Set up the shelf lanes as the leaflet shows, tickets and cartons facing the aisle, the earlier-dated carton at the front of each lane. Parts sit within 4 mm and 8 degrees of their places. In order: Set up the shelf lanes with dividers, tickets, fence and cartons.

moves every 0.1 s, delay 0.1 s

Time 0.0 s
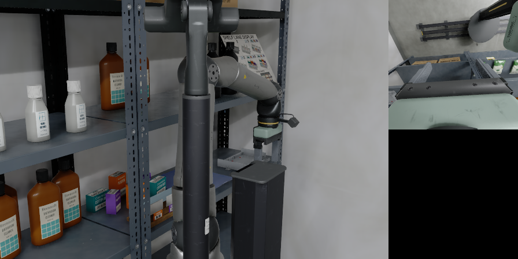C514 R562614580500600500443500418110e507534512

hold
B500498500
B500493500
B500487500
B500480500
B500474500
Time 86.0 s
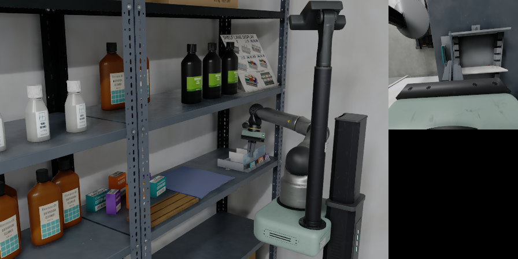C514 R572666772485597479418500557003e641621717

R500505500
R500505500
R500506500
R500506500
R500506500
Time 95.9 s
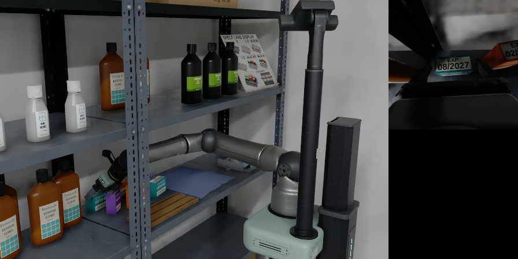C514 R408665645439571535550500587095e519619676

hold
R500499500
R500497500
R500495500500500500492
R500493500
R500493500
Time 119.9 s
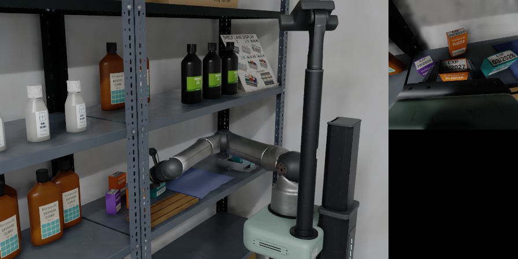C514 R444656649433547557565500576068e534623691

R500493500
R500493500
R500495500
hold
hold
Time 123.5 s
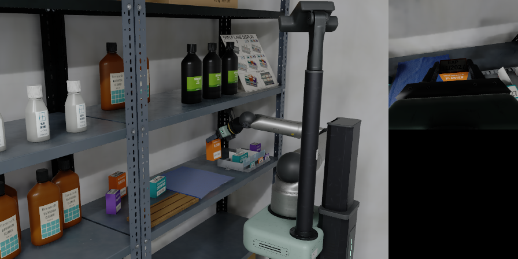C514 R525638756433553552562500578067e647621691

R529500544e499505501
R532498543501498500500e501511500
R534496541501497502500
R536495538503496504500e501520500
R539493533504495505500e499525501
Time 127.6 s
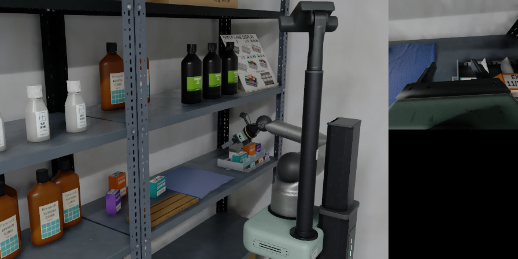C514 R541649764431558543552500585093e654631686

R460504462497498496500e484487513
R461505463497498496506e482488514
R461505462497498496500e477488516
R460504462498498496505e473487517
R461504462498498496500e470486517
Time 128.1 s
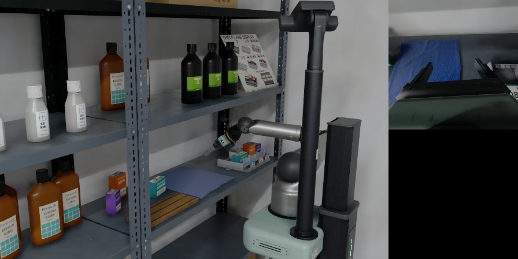C514 R519651743434565537549500587104e644623694

R461504462497498496500e468487517
R461504462497497496500e463489517
R460504462498497496500e461489516
R460504462498498496500e456489515
R461504463498498496500e453490513
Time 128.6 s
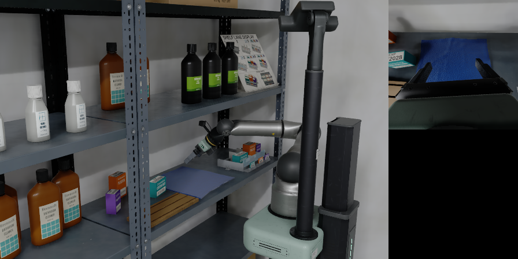C514 R497654722438571532545500589109e624616703

R461504463498498496500e452492511
R461504462498498496500e448492508
R461505462498498495500e446492505
R461506462498498495500e445493502
R462506464498498496500e448495499
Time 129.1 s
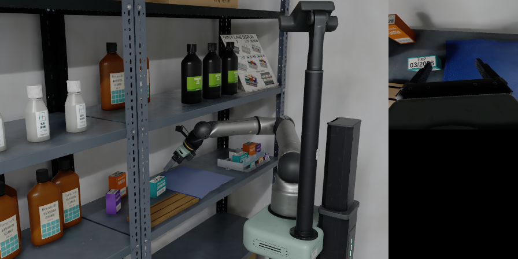C514 R476656700443578527542500591109e597611708

R466505468498498497500e455497497
R475504475498499498500e465499496
R483504483499499498500e475499496
R491502491e488500498
hold
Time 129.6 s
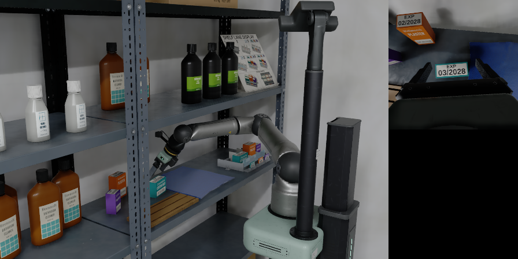C514 R460659685447582523540500592109e574609706

hold
hold
R500504501
R501508501
R501511500
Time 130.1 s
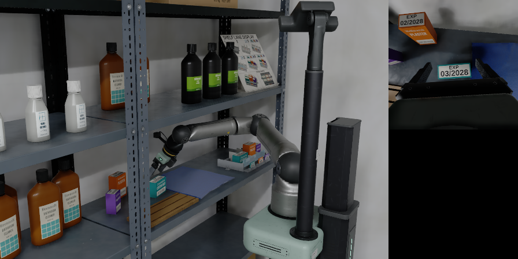C514 R459660684447582523540500592109e573610706

R501512500
R500509500
R500506500
hold
hold
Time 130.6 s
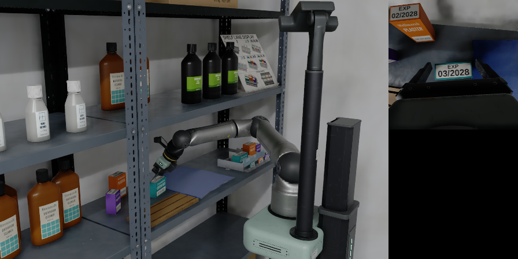C514 R459665684447582523540500592109e573612707

R500500500500500500475
hold
hold
hold
hold
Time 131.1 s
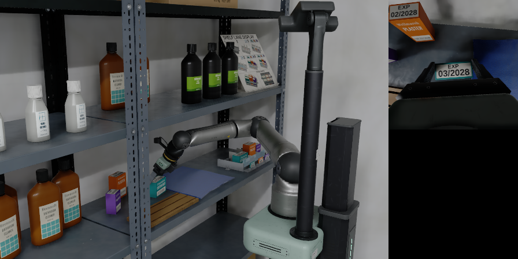C514 R459665684447582523539500592090e573612707

R500498500500501500492
R500495500
R500493500500500500500
R500493500
R500495500
hold
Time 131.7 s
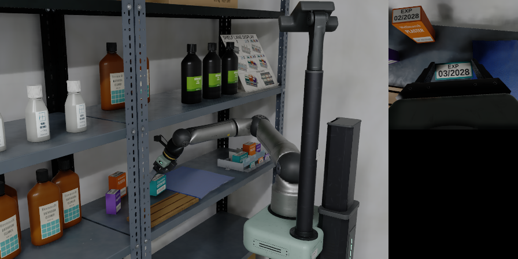C514 R459663684447582523540500592089e573610706

hold
hold
R509494510e512501502
R519489521500501500500e526499504
R528488531500502501500e537498504
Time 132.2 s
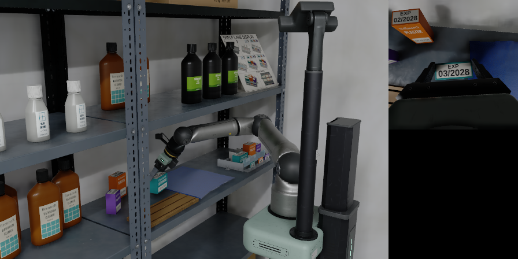C514 R462660687447582523540500592089e575610707

R532489537501502501500e544499503
R535492540501502501500e546502501
R536494540500503501500e544501498
R536495541500503501500e544504497
R536495542501502501500e542505495
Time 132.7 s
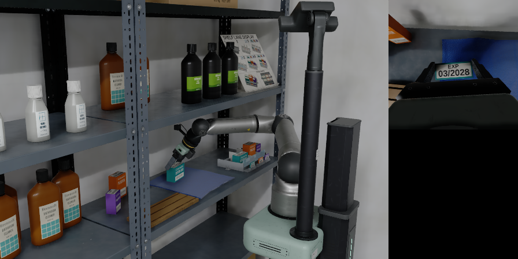C514 R480656708447580526544500590089e598610708

R536497541501502502500e540506493
R536497540501503502500e538507492
R536496541501503501500e535506491
R536496541501502501500e532506490
R536495541501502501500e530507490
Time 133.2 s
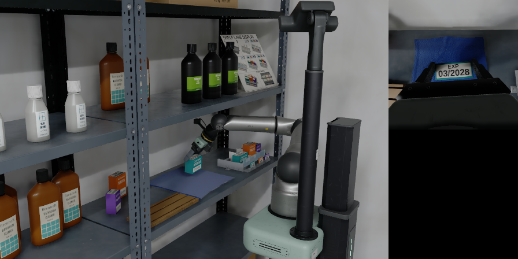C514 R500654731446578530548500588089e620614704

R536495541501503501500e525508491
R536495541501503501500e522507491
R537494541501502501500e520506491
R537494541501502501500e515506493
R536495541500503500500e511507495
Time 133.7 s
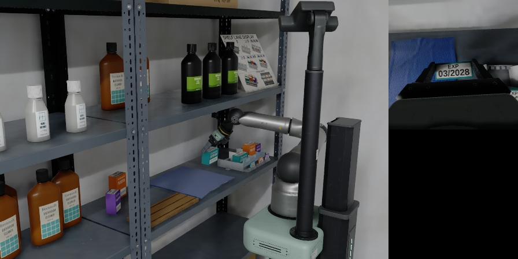C514 R520650754445577533552500586089e634618699

R536496541500503500500
R535497540500502500500
R534498538500502500500
R531499535500503499500e499505501
R524500527e497505502
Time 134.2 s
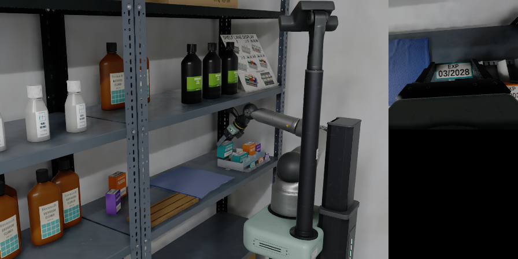C514 R540649777447577535555501583089e638620697

R516501519
R509499510
R503499503500501500500
hold
hold
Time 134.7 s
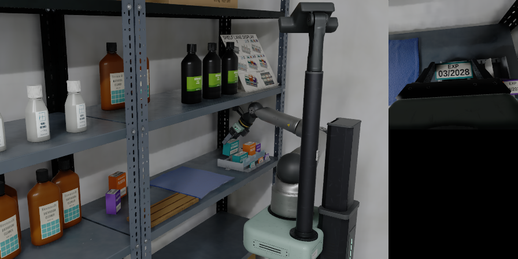C514 R546649784448577536557500582089e637622698

R500508499499500499500
R501517499499500498500
R501522499498500497500
R501522498498500497500
R501520499498500498500
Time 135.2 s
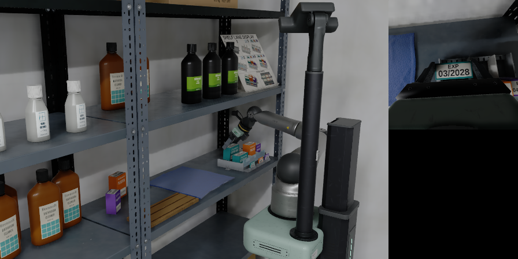C514 R546656783450580534557500582089e637623698

R502518499498500498500
R501513499499500498500
R500509500500500499519
R500504500
hold
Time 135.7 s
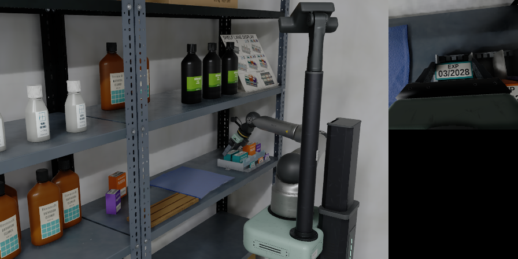C514 R546664783453582533557500582103e636626698

hold
hold
hold
R500489500
R499480498
R491483489500499500500
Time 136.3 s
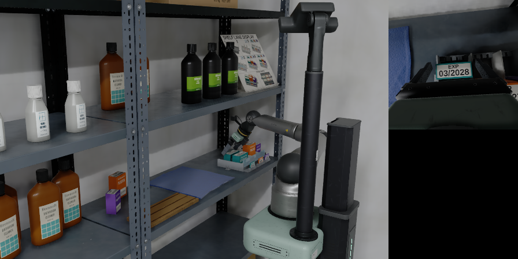C514 R546661783453582533557500582108e636625698

R481491479500498500500
R473495470500497500500
R468496463501496501500
R465496460501496502500e499497501
R464497459500497502500e497497502
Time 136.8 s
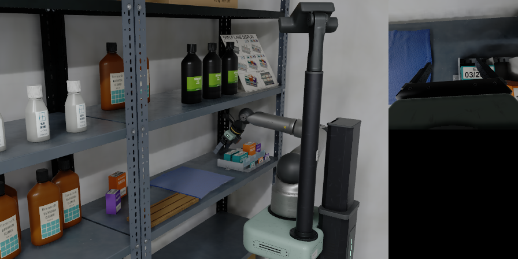C514 R533656767450581531553499585108e636619698

R463499459501497502500e494495503
R463500458501496501496e489495505
R464499459500496501500e487495506
R464499460500496502495e487495506
R464498459501496502500e484495507
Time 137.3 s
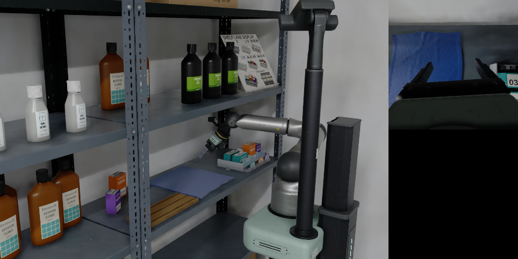C514 R513655744446579529547500588099e632617700

R464499459501496502495e480496508
R464499459501496502500e476497509
R464499459500497502494e474496509
R464500459500497502500e471497509
R464500459501496501495e468498509
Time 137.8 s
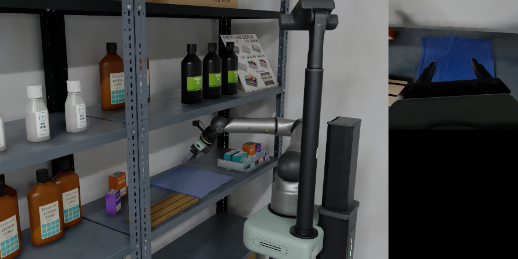C514 R493655721441576527541500591088e620614704

R464499460501496501500
R464500459501496502495
R464500459501496502500e461498505
R464500459500496502500e459502504
R464500459500496502500e457502502
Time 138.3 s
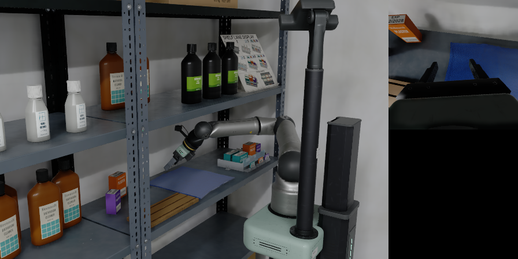C514 R474655698437574523535500594078e600612708

R464499459501496502500e456500500
R464500459501497502500e455501498
R464500459500497502500e454501495
R464499459500497502500e454499492
R464499459501496502500e453500489
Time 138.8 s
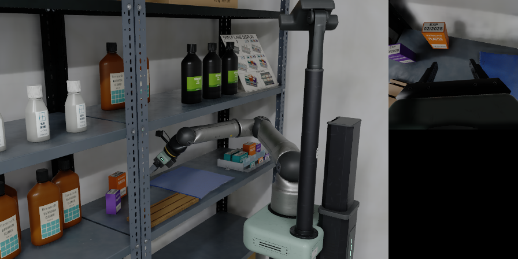C514 R454655675433572520528500596078e575612707

R464499459501496502500e455499487
R464500459500497501500e454500484
R465500459500497501500e455500481
R465500459e455501478
R467500462500498500500e459502477
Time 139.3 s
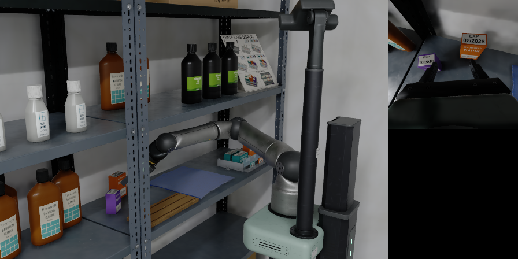C514 R434654652431570516522500597078e549612699

R470501465500498500500e464501477
R477501473500498500500e473500481
R484500481e482501487
R492500491
hold
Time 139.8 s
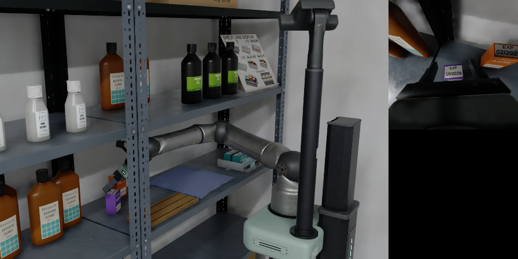C514 R421655637431571514520500598078e532612687

hold
hold
R501504501
R501508501
R501511501
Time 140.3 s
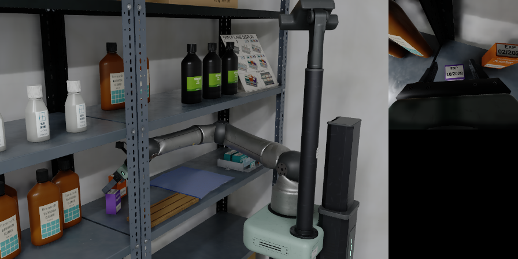C514 R421656637430570514520500598078e531613687

R501512500500500499500
R500509500
R499506500
R500503500
hold
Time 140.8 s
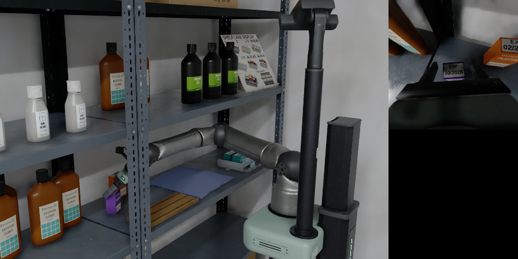C514 R421661637431571514520500598078e531615687

hold
R500500500500500500466
hold
hold
hold
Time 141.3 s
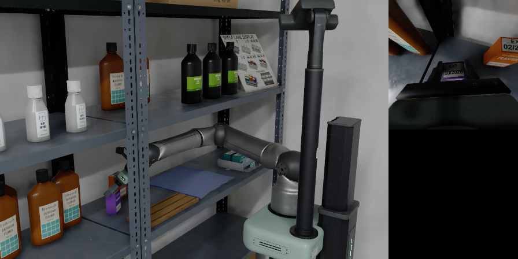C514 R421661637431571514520500598051e531615687

hold
R500497500
R500495500500500500490
R500493500
R500493500
R500495500
hold
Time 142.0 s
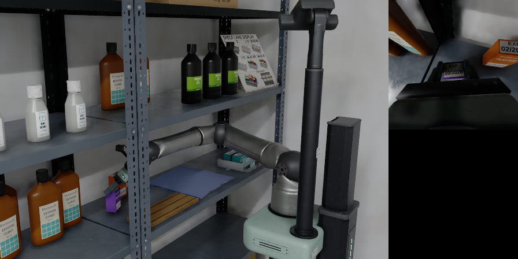C514 R421658637431571514520500598050e531614687

hold
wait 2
R508499512500501501500e511503509
R516497524e522504517
R523496535500501501500
R527496540500501502500
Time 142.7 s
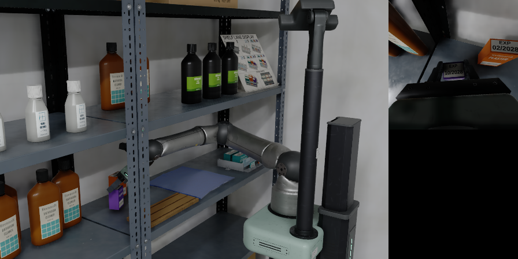C514 R425657642430570515521500598050e536614691

R530494542500502502500e544498524
R531494543500502501500e544501521
R530495543500502501500
R531496543500502501500
R531495543501503500500e544498512
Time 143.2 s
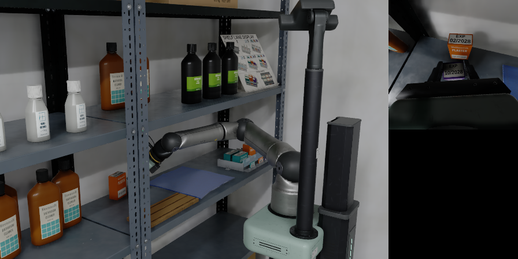C514 R441655666429568517524501597050e559614703

R532495543501503500500e545501510
R532495543500503501500e547502508
R532495543500503501500e545501505
R531496542500503500500e542498502
R531496542500503500500e541499500
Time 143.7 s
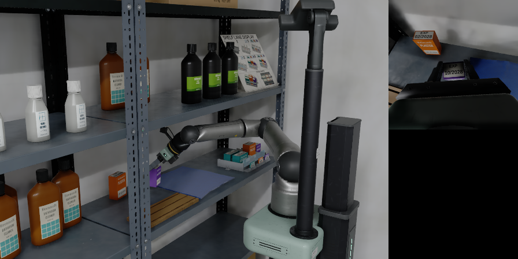C514 R458652690429567521529500596050e585614708

R532496543500503501500e541500498
R532496543500503501500e541503497
R532496543501503501500e537502495
R532496542501503500500e534501494
R532496543500503500500e533501493
